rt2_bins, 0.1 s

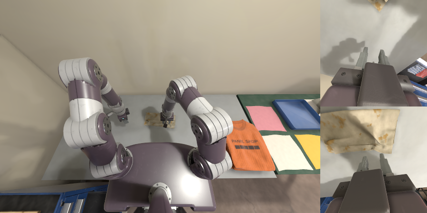R 370 -49 894, 0 0 -100, 1 -100 0, 36. L 349 248 984, 1 0 -100, -94 -35 -1, 34. Base. Head 0 57. Camera 12 1 1685, 54 0 -84, 0 -100 0

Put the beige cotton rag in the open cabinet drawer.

0 134 133 131 128 128 128 146 128 128 128 128 128 128 162 128 128 128 128 128
